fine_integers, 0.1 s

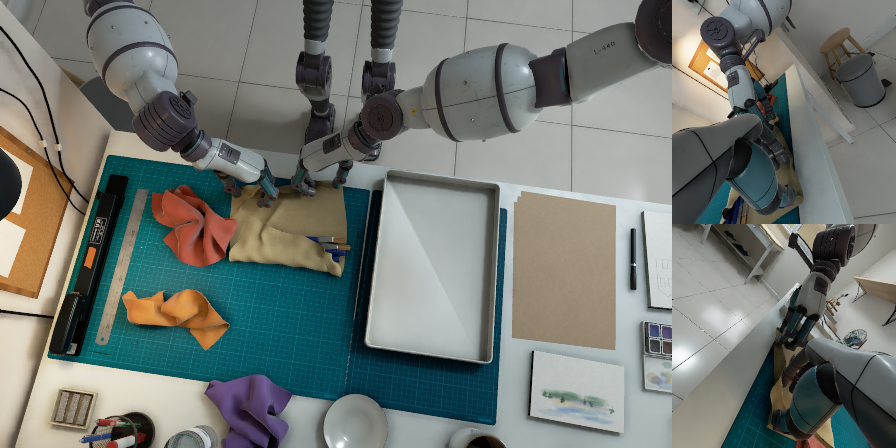R 576 -151 26, 25 4 -97, 4 100 6, 38, tips 21 29 153, 30 87 155, 5 88 154. L 530 5 25, 24 1 -97, -27 96 -6, 34, tips 20 -31 153, 30 -85 154, 6 -86 154. Base. Camera 924 79 1038, -29 -3 -96, -14 99 1
57563,-15108,2580,742,28932,734,3778,2128,2934,15303,3009,8739,15475,544,8765,15428,53007,466,2540,-4007,28672,-362,3396,2048,-3106,15290,2966,-8532,15443,587,-8551,15431,0,0,0

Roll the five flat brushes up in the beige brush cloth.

57084,-15132,2471,744,28935,741,3873,2140,2876,15304,3011,8679,15467,540,8792,15431,52244,522,2386,-3988,28678,-354,3393,2153,-3119,15307,2972,-8466,15394,589,-8561,15427,6,16,0
